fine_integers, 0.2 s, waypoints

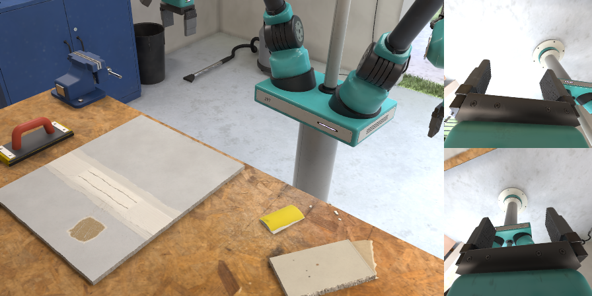R 554 -199 276, 0 0 -100, 0 -100 0, 94. L 453 613 209, 0 0 -100, 0 -100 0, 92. Camera 1360 819 736, -57 -59 -58, -72 70 0
55410,-19892,27619,-31416,-10,0,9400,45283,61312,20922,-31410,-2,-8,9236

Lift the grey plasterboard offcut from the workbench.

55403,-19893,27617,-31412,-4,-1,9400,46409,60933,20522,-31649,-554,-209,5236
